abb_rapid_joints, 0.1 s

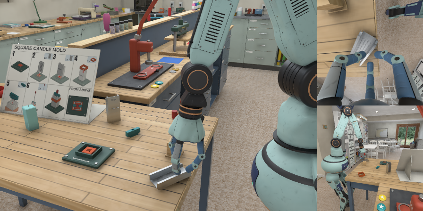R joints -28 14 144 6 9 -122, 261 167 51, 8 12 -99, -80 60 1, 25, tips 0 -20 147, 17 11 146, -17 11 146. Torso joints 288. Base. Camera 75 789 507, 35 -85 -39, -93 -38 0
MoveAbsJ [-27.7,14.0,143.9,6.4,8.7,-122.0], vmax, fine, tool0;
g_MoveTo 24.7;
Set_thumb [0.0,-20.3,146.7];
Set_index [17.4,10.5,146.5];
Set_middle [-17.4,10.6,146.5];
Set_torso [287.7];
Set_base [0.0,0.0,0.0];

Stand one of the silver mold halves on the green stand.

MoveAbsJ [-27.6,17.0,143.7,9.5,5.9,-125.1], vmax, fine, tool0;
g_MoveTo 24.8;
Set_thumb [0.0,-20.0,146.4];
Set_index [16.6,10.2,146.7];
Set_middle [-16.7,10.2,146.7];
Set_base [-0.2,-0.2,0.0];
